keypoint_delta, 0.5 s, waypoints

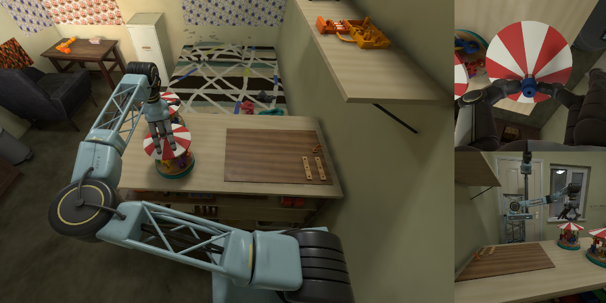R -285 645 613, 0 100 -1, 29 -1 -96, 26, tips 0 -28 158, 30 115 165, 0 22 160, -30 116 165. Camera 898, 0 79 61, 100 0 0

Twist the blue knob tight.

R500500499499500511502500489t500493500i500497502m500505500
